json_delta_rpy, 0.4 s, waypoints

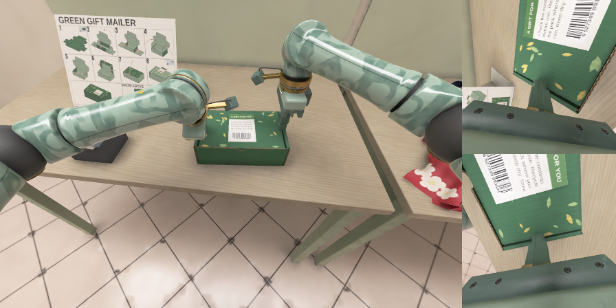R 619 -132 870, 2 0 -100, 100 0 2, 0. L 612 96 871, 59 2 -81, -81 1 -59, 0. Base. Camera 204 2 1228, 65 2 -76, 3 -100 0

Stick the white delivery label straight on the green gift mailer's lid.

{"right": {"position": {"x": -0.2, "y": -0.4, "z": 5.2}, "rotation": {"roll": 0.1, "pitch": 0.6, "yaw": -0.5}}, "left": {"position": {"x": 0.8, "y": 2.0, "z": 5.7}, "rotation": {"roll": 0.1, "pitch": 1.3, "yaw": -0.4}}, "base": {"forward": -0.1, "left": -0.1, "turn_left": 0.1}}
